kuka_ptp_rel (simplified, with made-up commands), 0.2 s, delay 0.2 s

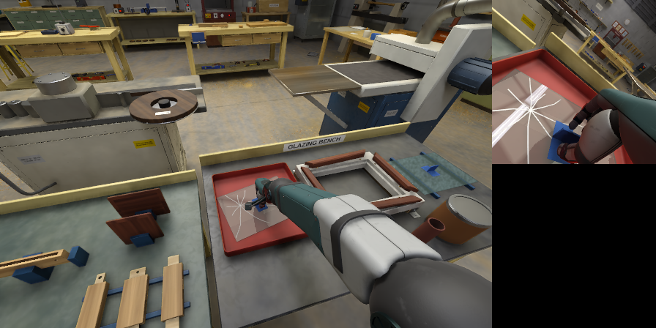R joints -70 28 101 9 3, 254 590 33, -1 8 -100, 38 92 7, 15, tips 15 25 124, 15 68 126, 7 43 72. Torso joints 485. Base. Head 59 43. Camera -17 244 622, 38 62 -68, 85 -52 0

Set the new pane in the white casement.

PTP_REL {A1 0.00, A2 -1.29, A3 -0.61, A4 1.89, A5 0.00}
SET_middle({middle_x 0.0, middle_y 0.8, middle_z 1.9})
